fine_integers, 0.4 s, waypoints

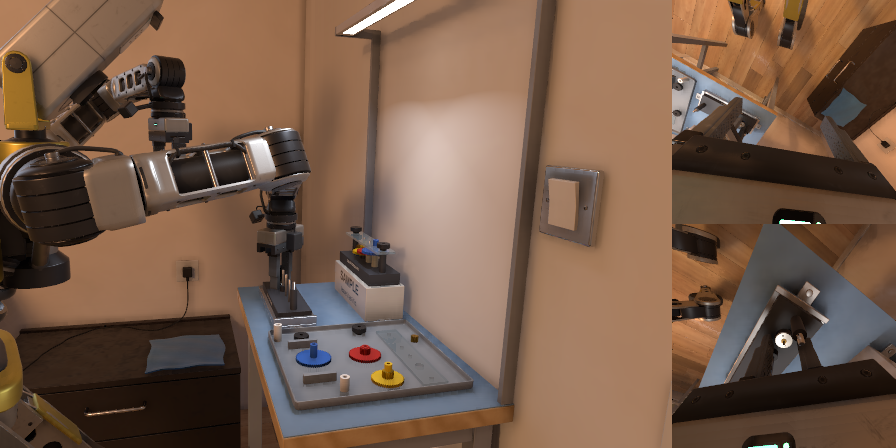R 491 20 842, 0 0 -100, 91 42 0, 32. L 292 137 1064, 0 0 -100, 0 100 0, 110. Base. Camera -40 -886 1168, 59 79 -18, 80 -59 3
49062,2029,84188,16868,26500,-16,3151,29201,13697,106354,25,-31414,4,11000,0,0,0

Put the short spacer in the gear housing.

49062,2029,85788,16859,26479,26,3141,29229,13750,106473,32,-31415,-4,11000,-50,6,-3
